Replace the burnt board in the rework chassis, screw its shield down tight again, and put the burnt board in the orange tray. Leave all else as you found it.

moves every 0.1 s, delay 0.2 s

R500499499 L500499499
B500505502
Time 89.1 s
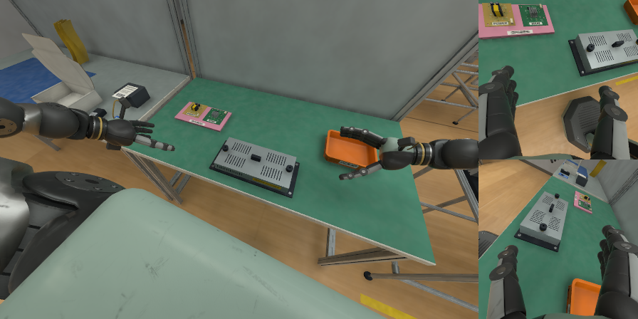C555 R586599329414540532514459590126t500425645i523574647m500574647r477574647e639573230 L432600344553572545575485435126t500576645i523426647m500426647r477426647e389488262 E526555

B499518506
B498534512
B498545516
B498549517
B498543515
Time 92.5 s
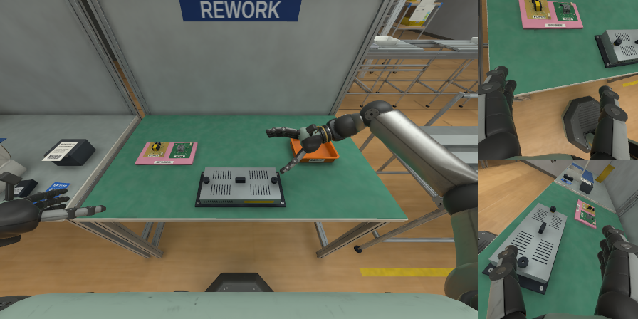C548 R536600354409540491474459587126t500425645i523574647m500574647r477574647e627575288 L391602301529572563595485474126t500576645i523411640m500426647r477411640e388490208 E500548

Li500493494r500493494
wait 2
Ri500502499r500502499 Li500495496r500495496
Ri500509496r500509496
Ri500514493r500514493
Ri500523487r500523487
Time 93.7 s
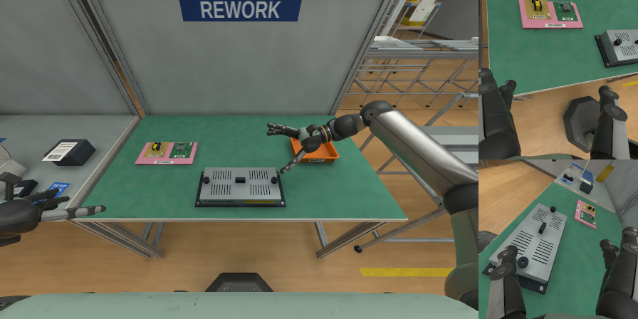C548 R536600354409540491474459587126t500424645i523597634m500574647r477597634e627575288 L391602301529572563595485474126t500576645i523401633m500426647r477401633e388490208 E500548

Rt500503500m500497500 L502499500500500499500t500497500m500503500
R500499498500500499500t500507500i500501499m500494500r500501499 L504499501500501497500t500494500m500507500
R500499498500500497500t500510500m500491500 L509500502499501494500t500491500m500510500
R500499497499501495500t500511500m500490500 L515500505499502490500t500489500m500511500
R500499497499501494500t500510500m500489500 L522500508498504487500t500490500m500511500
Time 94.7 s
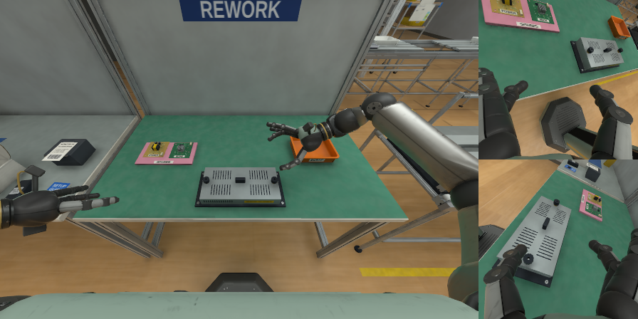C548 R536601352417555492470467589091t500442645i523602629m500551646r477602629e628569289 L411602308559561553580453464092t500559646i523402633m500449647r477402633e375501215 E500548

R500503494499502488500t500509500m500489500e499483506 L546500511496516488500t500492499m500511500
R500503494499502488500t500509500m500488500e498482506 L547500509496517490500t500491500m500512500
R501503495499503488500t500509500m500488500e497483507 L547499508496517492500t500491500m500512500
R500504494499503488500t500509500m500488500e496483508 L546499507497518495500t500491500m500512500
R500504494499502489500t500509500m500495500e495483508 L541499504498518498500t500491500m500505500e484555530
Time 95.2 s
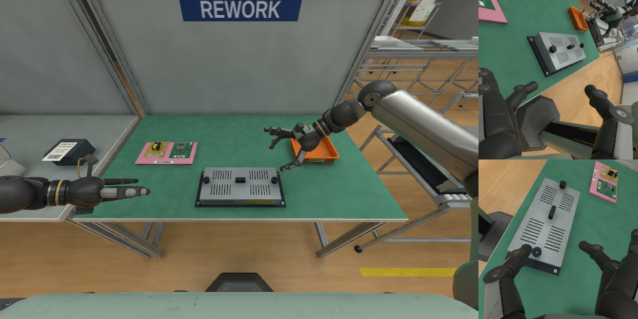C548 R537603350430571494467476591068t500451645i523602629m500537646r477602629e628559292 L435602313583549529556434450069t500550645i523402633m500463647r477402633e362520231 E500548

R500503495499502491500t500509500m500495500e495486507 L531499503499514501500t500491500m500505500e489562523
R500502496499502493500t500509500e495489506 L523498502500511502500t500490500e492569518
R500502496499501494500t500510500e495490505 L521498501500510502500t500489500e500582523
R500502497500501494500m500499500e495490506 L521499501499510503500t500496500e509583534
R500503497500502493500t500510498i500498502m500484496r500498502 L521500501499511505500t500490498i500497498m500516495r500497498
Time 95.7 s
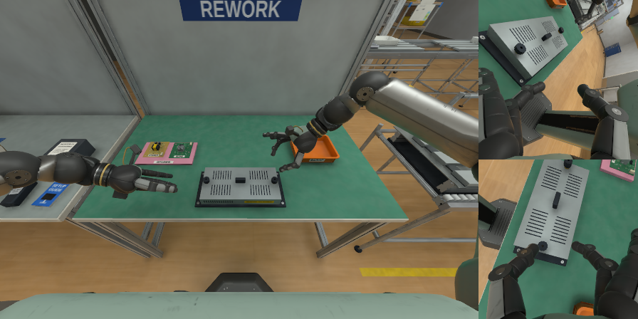C548 R537606347444583495468484593046t500463645i523602629m500527646r477602629e626552295 L455602316588548501538432437045t500536645i523402633m500473647r477402633e357555244 E500548

R500503496500502493500t500501499i500501500m500499500r500501500e495490506 L523498501501513507500t500498500i500496496m500500499r500496496
R501503496500502493500t500503500e494486506 L523498501501513508500t500496500m500498500e521524551
R501502496499502493500t500502501m500507502e493487506 L520499502501511508500t500498500e516499545
R500502496499502493500e492489507 L517499502502510509500e512481541
R500503496500501493500t500502500e492489507 L515498503502509510500t500498500e511473537
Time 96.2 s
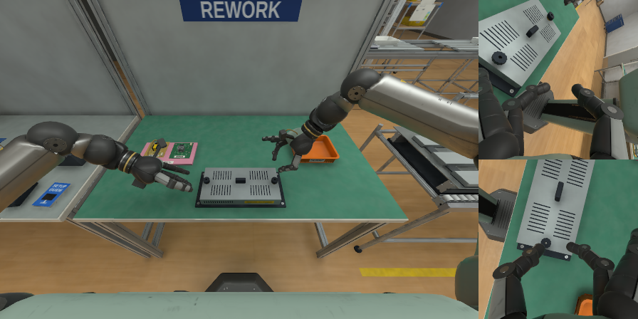C548 R537608346455589496470489595037t500470645i523603629m500525646r477603629e623546297 L466602317580558483531436430037t500530645i523398630m500475646r477398630e366574268 E500548

R500504495500502492500e490487508 L515498506503509513500e516470541
R500504495500503490500e487484509 L515498510505510516500e524466546
R500505495500503489500e485482510 L513499513506509519500e530463547
R499506494500503488500e481481512 L510502517507506522500e534460544
R499506494500504488500e480481512 L507506519508504523500e535459538
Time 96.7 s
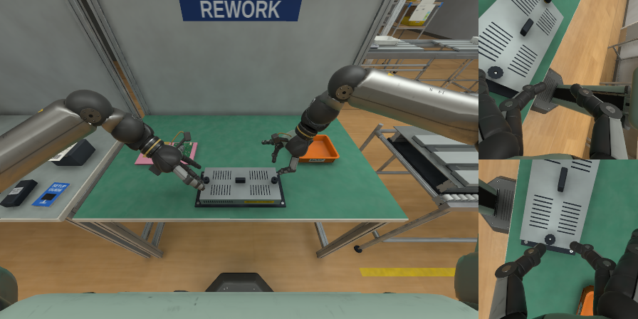C548 R537610344469595497472494596036t500472645i523603629m500526647r477603629e617538301 L472602320561575475532447421037t500528645i523398629m500474646r477398629e377557291 E500548

R500506494501504489500e479480510 L503511520509502523500e535461531
R500505494501503489500e478479509 L500515521511499522500e535464525
R499504495501502490500e478481509 L498517521511497521500e534468520
R499504496501502492500e480484508 L498517518510497519500e534472517
R500504497501502493500e483488506 L498516516508496515500e530477513
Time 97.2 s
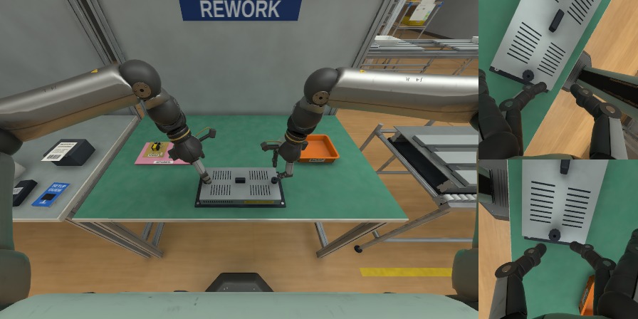C548 R537614341491600499478499598036t500472645i523603629m500526647r477603629e606527306 L472610334519597489547481414037t500528645i523398629m500474646r477398629e395537306 E500548

R500502497500502495500e486491504 L498512511507497511500e524484509
R499501497500501497500 L499508507505498508500e516490506
Re493494502 L499504503503498504500e511494503
R500500498500500499500
R500499499
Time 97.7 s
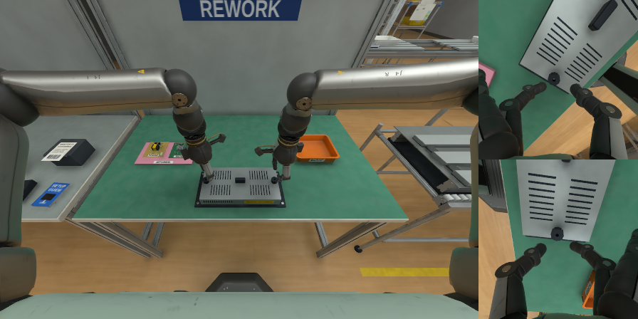C548 R537616340499600500480500598036t500472645i523603629m500526647r477603629e600521308 L471615340500600500553500415037t500528645i523398629m500474646r477398629e406528310 E500548

hold
hold
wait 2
R500499498 L500499498
hold
hold
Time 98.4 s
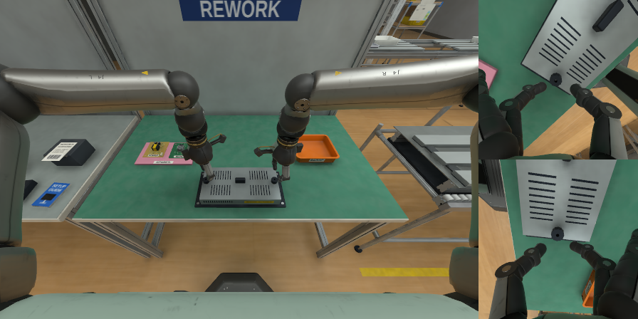C548 R537616340500600500480500598036t500472645i523603629m500526647r477603629e600521308 L471615340500600500553500415037t500528645i523398629m500474646r477398629e406528310 E500548

L500500499
R499505499500499500500 L498506499500495501500e502499501
R497512498500498500500 L496513499500489501500e501497500
R497518498500497500500 L495518499500486500500e501498500
R498520499500497500500 L495521499500485500500e502500501
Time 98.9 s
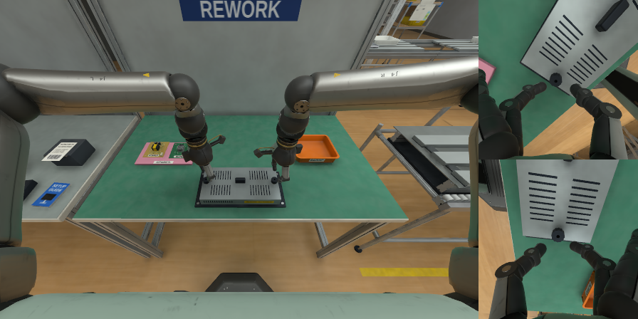C548 R537618340500600500479500598036t500472645i523603629m500526647r477603629e599522309 L470618340500600500560500420037t500528645i523398629m500474646r477398629e406527310 E500548

R499515499 L496517499500490500500e502500501
R500509499t500502500m500498500 L499510499t500499500m500501500e502500501
R500505498t500505500m500494500 L500505499t500495500m500505500e502500501
R500503498t500509500m500491500 L500503498t500492500m500508500
Rt500511500m500489500 L500501499t500489500m500511500
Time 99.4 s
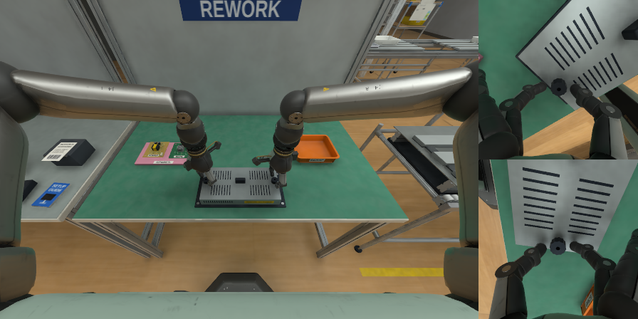C548 R536626340500600499476500597031t500474645i523603629m500523647r477603629e598526311 L468627340500600500571500429033t500526645i523398629m500476646r477398629e407527311 E500548

Rt500505500m500495500 Lt500496499i500500501m500505499r500500501
Rt500505500m500500499 Lt500485495i500503502m500522491r500503502
R500500499501496500500t500507497i500498501m500487495r500498501 L500499499500496500500t500474487i500505504m500537478r500505504
R500500499500475500500t500520491i500495504m500467484r500496504 L500499499500475500500t500466480i500506505m500546466r500506505
R500499499500453500500t500531483i500494505m500453469r500494505 L500499499499453500500t500467481i500506505m500545468r500506505e501502501
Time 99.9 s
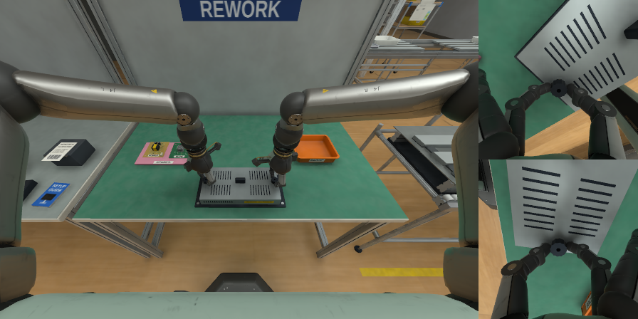C548 R536626340500600500474500597021t500480645i523603629m500519647r477603629e598526311 L468627340500600500572500431019t500520644i523400631m500484645r477400631e407527311 E500548

R499499499500443500500t500534480i500494505m500450464r500494505 L500498499499444500500t500466481i500506505m500546468r500506505e501498500
R499499499500442500500t500534480i500494505r500494505e494489499 L500498499499442500500i500507505r500507505
R500498499500442500500i500494505r500494505 L500498499499442500500i500507504r500507504e501499500
R499498498500442500500i500493505r500493505 L499498499499442500500i500507504r500507504e503496500
R499498498500442500500i500493504r500493505 L499498499499442501500i500507504r500507504
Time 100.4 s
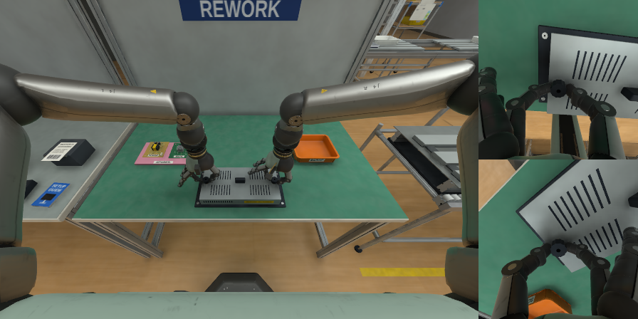C548 R536626340500600500402500519017t500482644i523594636m500517646r477594636e596521310 L468627340500600500594500534017t500519644i523410639m500484645r477410639e407528310 E500548

R500498498500441500500i500493504e492489499 L500498499499441501500i500507504r500507504e501502501
R500498498499441500500i500493504r500495503 L499498498500441500500e502498500
R500498498500441500500i500493504e495496500 L499498498500441500500i500506503m500546467r500506503
R500498498500442500500i500493504 L499498498499442500500i500506503r500506503e503500501
R500498498500442500500r500497502e496498501 L500498498498442500500e503497501
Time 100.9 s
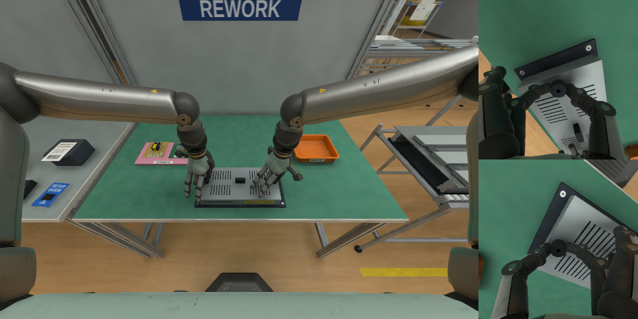C548 R536626339500600500440500420017t500482644i523583643m500517646r477586642e593516308 L469627340500600500510500599017t500519644i523419643m500484645r477419643e406528310 E500548

R500498498500442500500e501505502 L500498498499442500500
R501498498500441500500 L500498498499441501500e501502501
R501498498500441500500i500498500r500499500e498499500 L500498498499441501500e503498501
R501498498501441500500r500501499e500502501 L500498498499441500500
R501498498501442500500 L500498498499441500500e500499500
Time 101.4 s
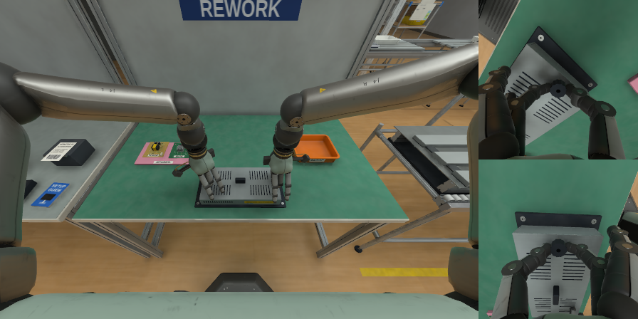C548 R536626339500600499534499406017t500482644i523579645m500517646r477584643e593515308 L469627340500600500422500563017t500518644i523422645m500483645r477422645e407527310 E500548

R501498498500446500500r500498501e500502501 L500498498499446500500e502497500
R501498498500466500500 L500498498499467500500
L500498498500488500500
L500498498500498500500
hold
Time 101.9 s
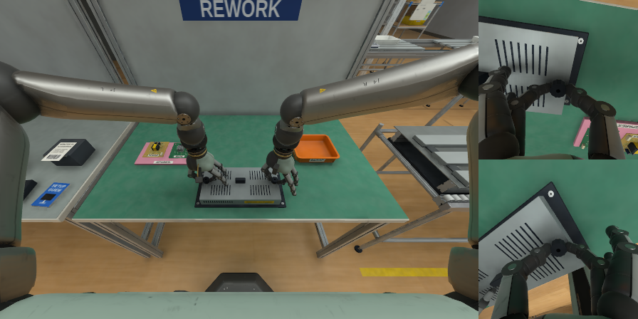C548 R536626339500600500589500454017t500482644i523578645m500517646r477582644e593516308 L469627340500600500400500493017t500518644i523422645m500483645r477422645e407527310 E500548

R501499499500500500500t500526486m500460476r500499500 Lt500475488m500538478
R501499499500498500500t500510497m500485495 L500498498500499500500t500491497m500515495
R501498498500497500500t500499500m500500501r500501500 L500498498500497500500t500501500m500500501
R501499498500500500500m500501500 L501499498500499500500m500500499
R501499499500507500500t500500499r500501500 L501499498500507500500t500501500m500500499
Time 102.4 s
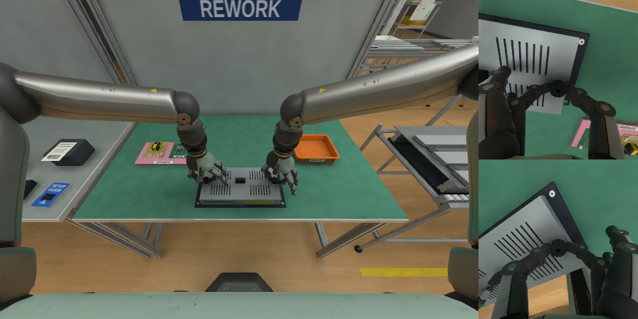C548 R536626339500600500590500457020t500480645i523578645m500518647r477582644e593516309 L469626340500600500400500490021t500520644i523422645m500482647r477422645e407528310 E500548

R500499499501526500500t500500499m500501499 L501499498501526500500m500500499
R500499499501545500500t500498499i500502499m500503499r500501499 L501499498501546500500t500502500m500498500e505491500
R501499499500553500500t500494500i500509496m500506500r500507495 L501499499501555500500t500503499m500497499
R501500499500554500500t500494500i500516491m500506500r500510493 L501499500501555500500t500503499m500497500
R500500499500555500500m500504500r500513492 L500500499501556500500t500503499e506490499
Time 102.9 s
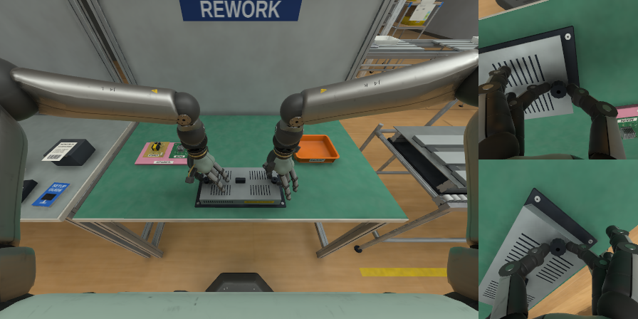C548 R536626340500600500552500415026t500477644i523580644m500521646r477583643e595520310 L469627340500600500412500547025t500523644i523422645m500480646r477423645e408525311 E500548

R499499499500555500500t500498500i500513491r500513491 L500500499501556499500
R499499499500555499500i500509493r500511492 L499499499501555499500t500501500i500492496m500499500r500492496
R499499499500555499500i500507495e501509503 L499499499501556500500t500501501i500484491m500498501r500484491e507489499
R500500499500555500500i500505497 L500499499501556500500i500483491r500483491
R500499499501555500500i500503498r500503497e503508501 L500499498501556500500t500501501i500484490m500498501r500484490
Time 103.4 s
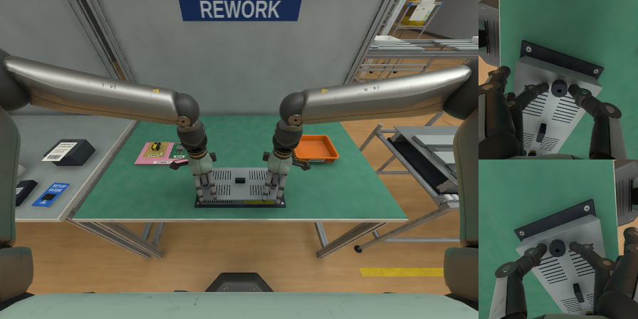C548 R536626339500600499453500412034t500473645i523598632m500525646r477600632e598526311 L469627340500600500498500600030t500525644i523416642m500477646r477416642e411519309 E500548

R500499499500554500500i500502498e498498500 L500499499501556500500i500489492r500489492
R500499499500554500500r500502498e497497500 L500499499501556499500i500493494m500499500r500493494e501499500
R500499500500554500500r500503497 L499499499501555499500
R500500500500554500500e499502501 L499500499501555500500e499505502
R500499500500555500500e496498501 L500499500501556500500i500497497r500497497
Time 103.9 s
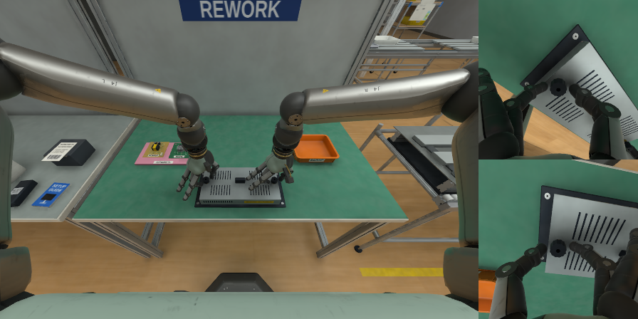C548 R536626340500600500400500496034t500473645i523602629m500525646r477600632e599527311 L468627340500600500586500551033t500526644i523400631m500476647r477400631e413516309 E500548

R500499499500555499500 L500499499501556499500e502499500
R500499498500555500500e500504501 L500499499501556499500e500502501
R500499499501550500500t500501500m500499500r500503498e498497500 L500499499501555500500i500496496r500496496
R500499499501530500500t500504500m500495500 L500499499501556500500
R500499499500507500500t500508500m500492500 L501499499501551499500t500499500i500497497m500502500r500497497
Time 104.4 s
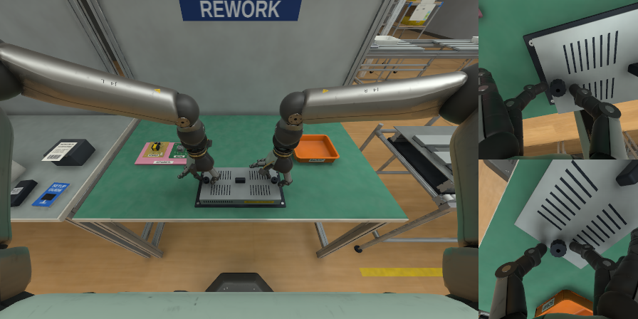C548 R536626340500600500445500583034t500473645i523602629m500525646r477600631e598527311 L468627340500600500586500449034t500526645i523400632m500475647r477400632e413515309 E500548

R500499499500497500500t500511500m500489500 L500499499501530499500t500496500m500505500
R500499499500495500500t500504499i500500501m500494498r500499500 L499499499500507500500t500492500m500509500
R500499499500495500500t500514495i500497503m500478491r500496504 L499500499500497500500t500490500m500505500
R500500499500496500500t500525487i500495504m500461476r500494505 L500500499500495500500t500496501i500497497m500505500r500497497
R500499499500497500500t500533481i500494505m500453466r500494505 L500499499500495500500m500499500
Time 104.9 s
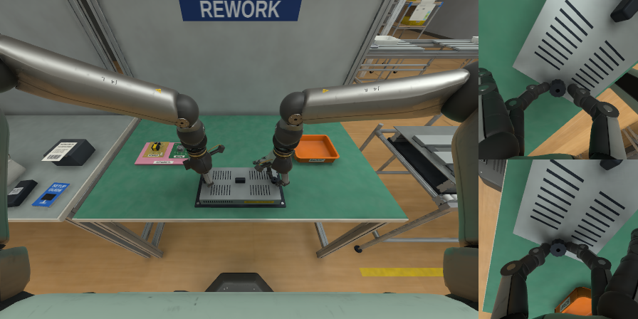C548 R536626340500600500446500584020t500480644i523602629m500518646r477601630e598526311 L468627340500600500555500416023t500521645i523400632m500481647r477400632e414513308 E500548

R500499498500495500500i500494505m500454467r500493506 L500499499500491500500t500489495i500498499m500522491r500498499
R500499498500475500500t500533482i500494505m500453467r500495504e495493500 L500500499500472500500t500475487i500501501m500539477r500501501
R500498499500453500500i500493505r500497502 L500499499499453501500t500466479i500504503m500550463r500504503
R499498499500443500500i500493505r500497502 L500498498499443500500i500506505m500548465r500506505
R499498498500442500500i500493504e493490499 L500498498499442500500i500506505m500548465r500506505
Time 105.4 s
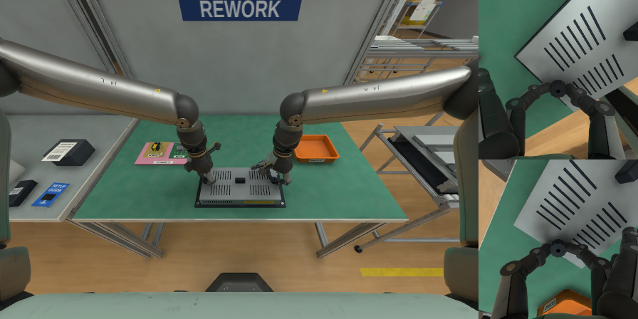C548 R536626340500600500418500557017t500482643i523593637m500517645r477591638e597524310 L468627340500600500585500447018t500518644i523401633m500483646r477401633e412516309 E500548

R500498498500442500500i500493504r500498501 L500498498499442500500t500468481i500506505r500506505
R500498498500442500500i500493504r500498501e492489499 L499498498499442501500i500506504m500549465r500506504e497509503
R500498498500441500500i500493504r500497502 L499498498499441501500
R500498498500442500500i500494503r500496502 L500498498499441500500
R500498498500441500500e490489499 L500498498499441500500r500504502e496510502
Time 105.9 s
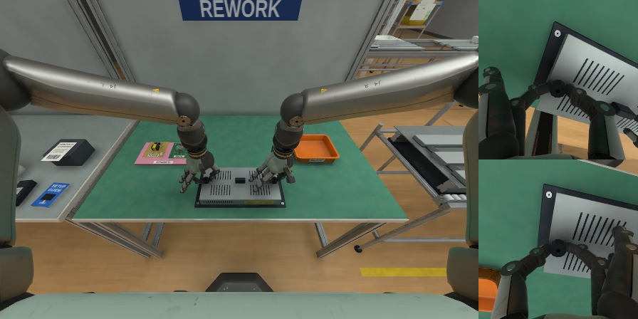C548 R536626339500600500418499442017t500482643i523582643m500517645r477587641e594518309 L468627340499600500579501561017t500518644i523414642m500483646r477411640e409522310 E500548

R500498498500442500500e494495500 L500498498499442500500i500497498r500505503
R500498498500441500500i500498501r500497501 L500498497499441500500
R500498498500441500500e497499501 L500498498499441501500r500505503
R500498498501441500500r500496502e500503502 L500498498499441501500e500507502
R501498498501442500500r500496502 L501498498500442500500e502498500
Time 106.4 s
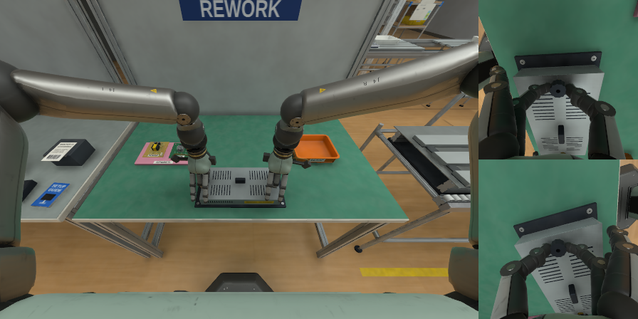C548 R536626339500600499505499400017t500481643i523579645m500516645r477582643e592515308 L469627340500600499491501600017t500518644i523415642m500483646r477416643e407528310 E500548

R501498498500442500500e499501501 L501498498499442500500
R500498499500441500500 L501498498499441500500e501502501
R500498499500441500500e499501501 L501498498499442500500e503497501
R501498499500441500500e502503501 L501498498499441500500
R501499499500442501500 L501498499499441500500e499505501
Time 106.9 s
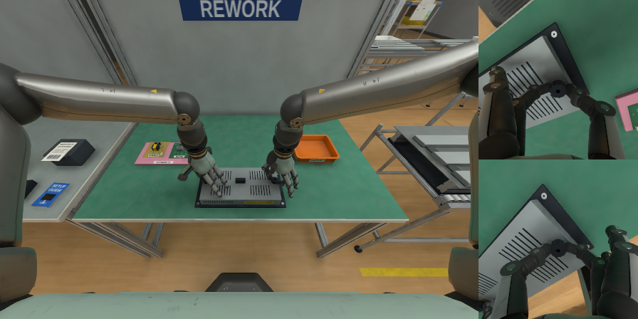C548 R536626339500600500596500471017t500481644i523578645m500516645r477579645e592515308 L469627340500600500403500525017t500518644i523414642m500483646r477418644e407527310 E500548

R500498499500442500500e500501501 L501498499499442500500e503498500
R500498499500441500500 L501498499499441500500
R500499499500442501500 L501498499499442500500e501502501
R500498499500442501500 L500498499499442500500e503496500
R500498499500445500500 L500498499499446500500
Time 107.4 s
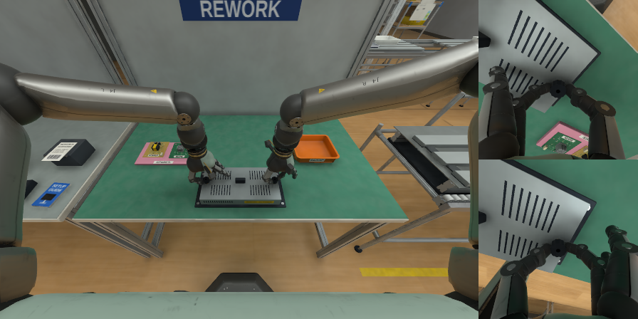C548 R536626339500600500577500564017t500482644i523578645m500517645r477578645e592514308 L469627340500600500426500432017t500518644i523414642m500483646r477418644e406528310 E500548

R500498499500466500500 L501498499500467500500
L500498499500488500500
hold
hold
hold
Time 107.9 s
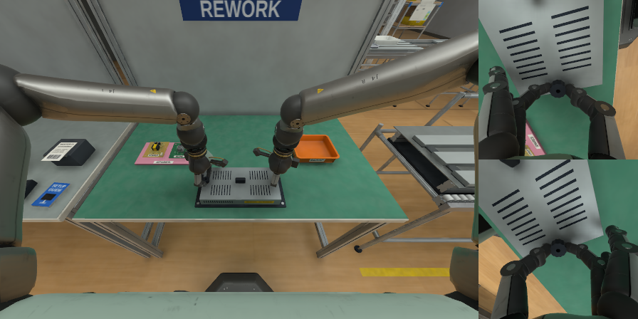C548 R536626340500600500534500594017t500482644i523578645m500517645r477578645e589511307 L469627340500600500470500405017t500518644i523414642m500483646r477418644e406529311 E500548

hold
L500497499
R500497499
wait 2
R500498499500498500500t500525487m500462477 L500497499500498500500t500474487i500498499m500539477
R500498499500496500500t500509497m500485495 L500497499500496500500t500491497i500499500m500515495
R500497499500499500500t500499500m500500501 L500497499500499500500t500501500m500501500
R500498499500506500500 L500497499500507500500i500501500m500500499
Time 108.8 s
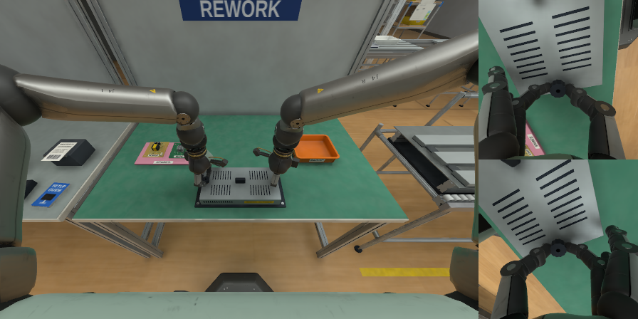C548 R536626340500600500532500595018t500481644i523578645m500517646r477578645e589511307 L469626340500600500473500404018t500518644i523413642m500483646r477418644e406529310 E500548

R500499499500527500500m500500499 L500498499500527500500t500500499m500500499e505493500
R500499499500547500500t500500499m500500499 L501499499501547500500t500500499m500500499
R501499498500556500500t500498500m500502499 L501499499501556500500t500502500i500496498m500498500r500499499
R501499499500557500500t500495500i500508496m500505499r500508496 L500499499501558500500t500505500i500494496m500494500r500492495e507490500
R500500499500557500500t500493501i500514492m500506500r500514492 L500499499501558500500t500506500i500488492r500488492
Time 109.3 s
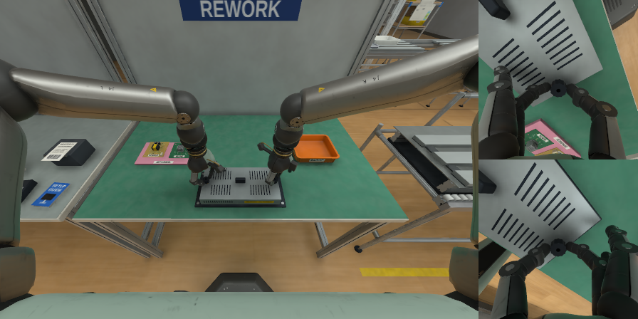C548 R536625340500600500586500551024t500478644i523578645m500520646r477579645e592514308 L469626340500600500416500445024t500522644i523418644m500480646r477418644e407525310 E500548

R500500498501558500500t500495501i500519488m500504501r500515491 L500500498501559500500i500484489m500496500r500487491e506489499
R500500498501558500500t500498501i500516489m500502501r500513491 L500500498501558499500t500502500r500487491
R500499498500558500500i500512491r500512491e502509503 L500499498501559499500i500490492r500490493e507489498
R500499499500557500500r500509493 L500499499501558500500i500496497r500493494
R499499499500558500500i500504497r500506495 L500499499501559500500i500496497
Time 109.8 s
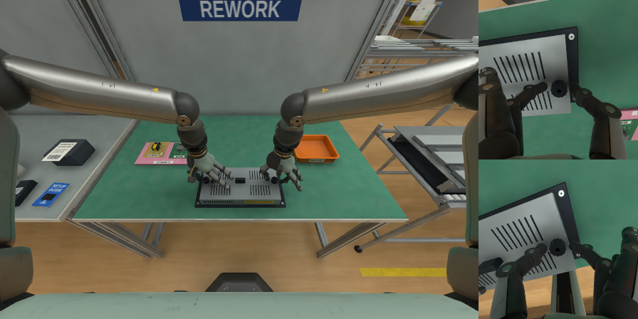C548 R536626340500600500584500446034t500473645i523599632m500525647r477598633e596521309 L469626340500600500414500552034t500527644i523404635m500475646r477399631e410519309 E500548

R500500499500557500500i500502498 L500499499501558500500r500498498e508489498
R500499499500558499500 L499499499501559499500r500498498e504494499
R500499499500558499500r500501499 L499499499501558499500i500496496e501500500
R499499499500558500500i500502498 L499500499501558500500
R499499499500558500500i500502498e499500501 L500499499501559500500i500496496e501502501
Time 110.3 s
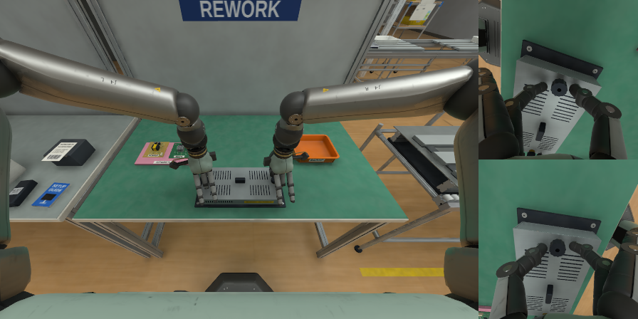C548 R536626339500600500502500400034t500473645i523599632m500525647r477602629e598526311 L468626340500600500497500600034t500527644i523401633m500475646r477401633e412515308 E500548

R500499499500558500500e497495500 L500498499501559499500i500498498r500497498
R499499499500557500500 L499500499501558499500e501500501
R500499499500558500500e499502501 L500499499502558500500r500496496e502502502
R501500500500558499500i500503498e498498501 L500499499502558500500i500498498r500497497
R500500499500558500500 L499500499501558499500e499503501
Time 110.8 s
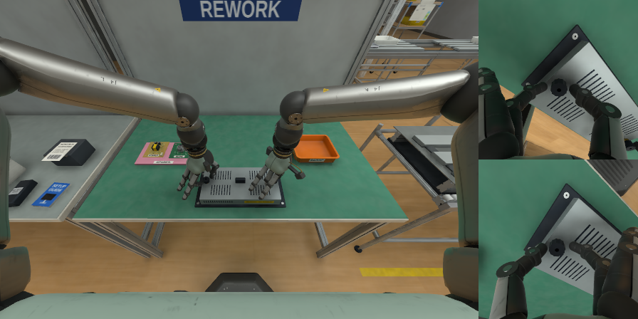C548 R536626340500600500407500464034t500473645i523597634m500525647r477602629e598527311 L468626340500600500593500537034t500527644i523403634m500475646r477399631e413515308 E500548

R499499499501557500500i500504496e500500500 L500499499501558499500i500497497
R500499499500557499500i500504497e497497500 L500499499501558500500e501504502
R500498499500557500500 L500498499501558500500i500495496
R500499499500554500500t500502500m500498500e501504501 L500499499501554500500i500492493m500501500
R501500499500532500500t500506500m500494500 L500499499501533500500t500496500m500505500
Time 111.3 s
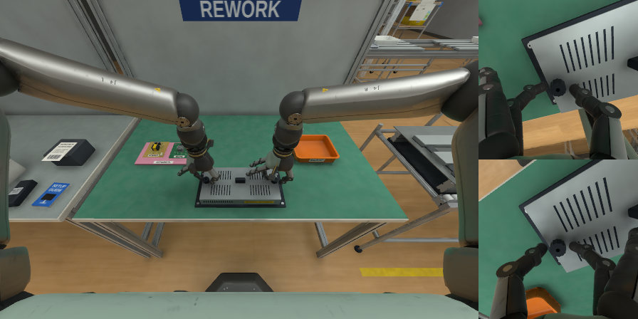C548 R536626340500600500418500557034t500473645i523602630m500525647r477602629e598527311 L468626340500600500582500442034t500527644i523405635m500475646r477398629e413514308 E500548

R500499499501508500500t500509500m500491500 L500499499500508500500t500493500m500508500
R500499499500497500500t500505500m500495500 L499500499500497500500t500490500m500510500
R500499499500495500500t500505500m500494500 L500500499500495500500t500497500i500497497m500505499
R500499499500495500500t500507498i500499501m500489496r500499501 L500500499500495500500t500488496i500499499m500521491r500504503
R500499499500492500500t500521491i500495504m500469484r500496504 L500499499500492500500t500477488i500502502m500538477r500506505
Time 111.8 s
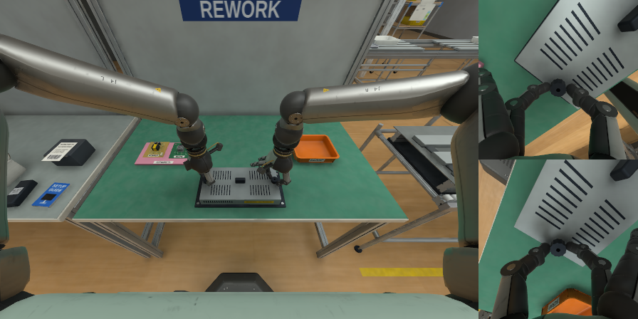C548 R536626340500600500433500574022t500479645i523602629m500519647r477602629e599527311 L468626340500600500566500425022t500521645i523400632m500481647r477398629e414513308 E500548

R500500499500473500500t500532482i500494505m500454468r500494505e495493500 L500499499499473500500t500468482i500505504m500547466r500506505
R500499499500453500500t500535479i500494505m500452464r500494505 L500499498499452500500i500506505m500545467r500506505
R500498499500445500500i500494505m500452465r500494505 L500498498500443500500t500468482i500506505m500547467r500506505
R499498499500443500500i500494505r500494505e494489499 L500498498499442500500i500506504r500507505
R499498499500443500500i500493505r500493505 L500498499499442500500r500507504
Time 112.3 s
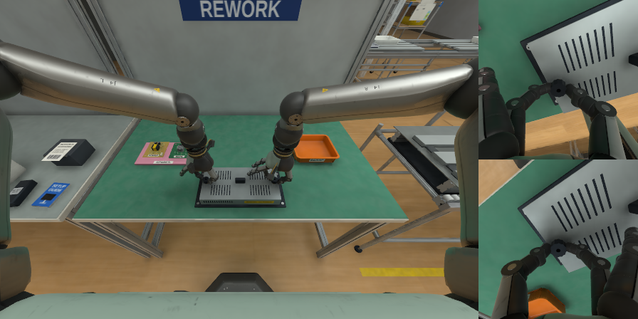C548 R536626339500600500403500523017t500482644i523596635m500517646r477596634e597524310 L468626340500600500597500477018t500519643i523406637m500484645r477405636e411517309 E500548

R499498498500442500500i500493505 L500498499499441500500r500507504
R499498498500443501500i500496503e494489499 L500498498499441500500r500507504e498510502
R499498498500443500500i500496502r500495503 L500498499499441501500i500497498r500507504
R499498498500442500500i500499501r500495503 L500498499499441501500r500507504
R499498498500442500500 L500498499499441500500
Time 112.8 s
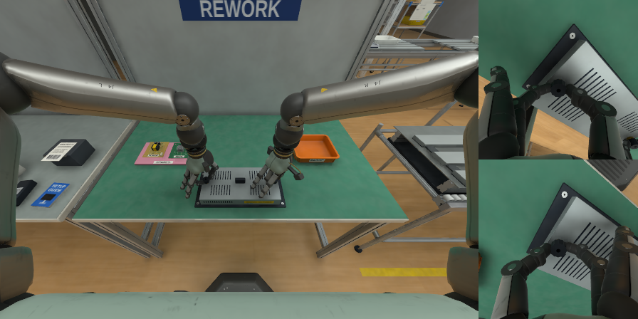C548 R536626339500600500443500418017t500482644i523587641m500517646r477588640e594518309 L468626340499600500555501584018t500519643i523415643m500484645r477417643e408523310 E500548

R500498498500442500500i500498501r500496502e498498500 L500498498500441500500r500505502e497509502
R500498498500442500500i500499500 L500498498500441500500
R500498498500443500500e499501501 L500498499499441500500e502501501
R500498498500443500500i500498501r500497501 L500498499498441500500e504498501
R500498498500443500500i500496502r500497501e498498500 L500498498499442501500
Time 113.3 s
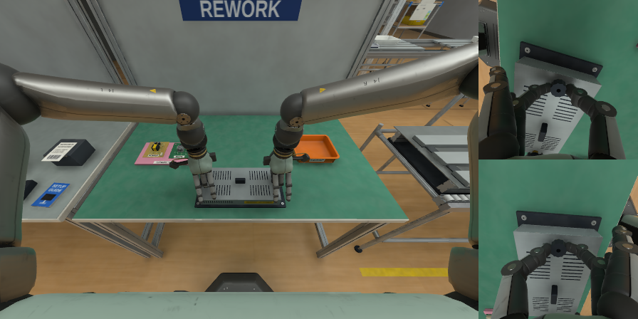C548 R536626339500600500547500411017t500482644i523586641m500517646r477583643e593516308 L469626340500600500449500586018t500519643i523414642m500484645r477423645e407527310 E500548

R500498498500443500500e501504501 L500498498499442501500e501501501
R500498498500443500500i500496502r500497501 L500498499499442500500e502497500
R501498498500443501500e502503501 L500498499499442500500
R501498498500442500500t500533481i500497501 L500498498499441500500e501502501
R501498499500443500500e499500500 L500498499499441500500e502498500
